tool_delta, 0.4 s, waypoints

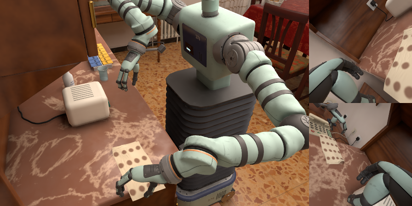R -90 444 692, -6 99 -8, -57 -10 -82, 36, tips 13 15 105, 18 64 105, 3 64 105. L -51 530 330, -32 94 -8, 95 32 1, 50, tips 13 -8 104, 18 -70 105, 3 -70 106. Camera 584, 0 60 80, 100 0 0

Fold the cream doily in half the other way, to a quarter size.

R500500500t500500500i500501500m500500500 L494529498530509540501t500499500i500500500m500500500
